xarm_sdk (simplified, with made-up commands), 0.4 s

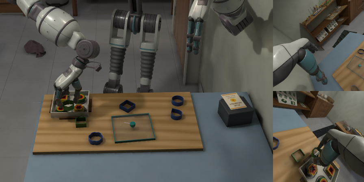R 711 -85 883, 0 -1 -100, 71 -71 1, 29, tips 22 24 153, 22 92 155, 9 55 81. L 714 441 1279, 0 0 -100, -100 0 0, 119, tips 21 13 152, 30 -130 154, 6 -130 154. Base. Camera 2160 613 2077, -79 -21 -58, -27 96 1
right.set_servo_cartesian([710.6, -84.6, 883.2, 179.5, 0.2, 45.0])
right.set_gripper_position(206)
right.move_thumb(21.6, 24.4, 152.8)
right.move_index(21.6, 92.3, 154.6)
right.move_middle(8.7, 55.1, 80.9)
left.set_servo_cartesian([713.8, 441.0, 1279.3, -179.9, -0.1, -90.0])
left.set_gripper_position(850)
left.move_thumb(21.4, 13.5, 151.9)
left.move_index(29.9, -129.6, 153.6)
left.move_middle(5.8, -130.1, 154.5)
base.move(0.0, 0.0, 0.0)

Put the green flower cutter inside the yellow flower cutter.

right.set_servo_cartesian([668.4, -65.9, 883.5, 179.8, 0.2, 61.6])
right.set_gripper_position(96)
right.move_thumb(22.2, 29.0, 152.3)
right.move_index(22.7, 86.6, 153.4)
right.move_middle(8.7, 54.6, 81.6)
left.set_servo_cartesian([714.1, 441.0, 1279.2, -179.9, 0.0, -90.0])
